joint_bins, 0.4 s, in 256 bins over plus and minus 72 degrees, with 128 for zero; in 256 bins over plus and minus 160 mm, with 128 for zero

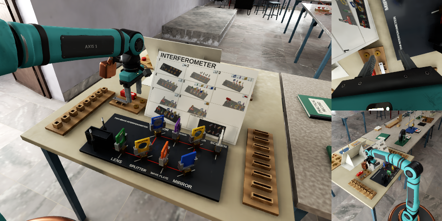R joints -5 3 100 -1 76 -97, 681 55 123, 0 -1 -100, -98 -21 0, 66. Base. Camera 200 -468 580, 64 47 -61, 61 -79 3

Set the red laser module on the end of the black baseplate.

116 138 118 128 127 142 153 128 128 128
